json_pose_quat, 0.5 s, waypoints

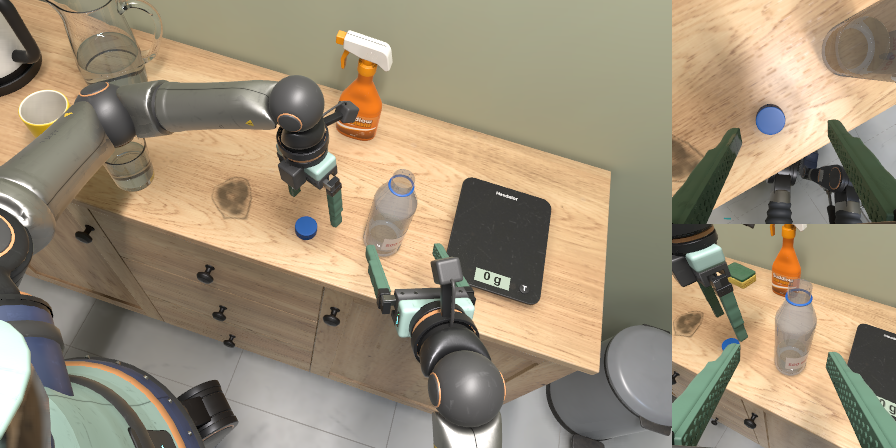R 497 96 203, 31 79 -53, 92 -39 -3, 80. L 455 270 95, 11 -9 -99, 35 -93 13, 80. Camera 239 -94 804, 28 39 -88, 89 -46 8
{"right": {"position": [0.497, 0.096, 0.203], "rotation": [0.282, -0.732, -0.477, -0.397], "gripper": 0.080}, "left": {"position": [0.455, 0.270, 0.095], "rotation": [0.055, 0.981, 0.181, 0.048], "gripper": 0.080}}

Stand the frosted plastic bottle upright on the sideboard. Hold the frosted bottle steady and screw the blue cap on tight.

{"right": {"position": [0.515, 0.123, 0.181], "rotation": [0.280, -0.731, -0.474, -0.403]}, "left": {"position": [0.446, 0.274, 0.094], "rotation": [-0.006, 0.962, 0.274, 0.004]}}
